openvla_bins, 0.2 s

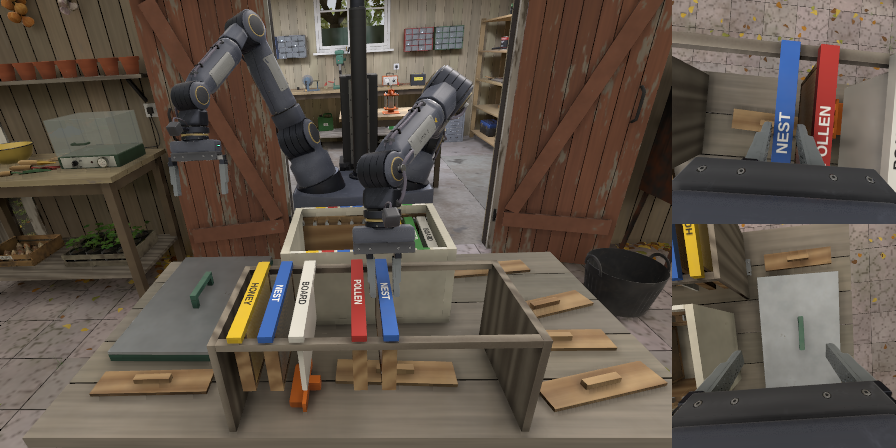R -338 -85 911, 4 98 18, -100 4 6, 110. L 91 124 684, 4 99 9, -100 4 5, 32. Base. Camera 639, -5 -90 -43

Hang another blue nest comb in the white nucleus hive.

128 128 128 128 128 128 255 128 128 128 128 128 128 1 128 128 128
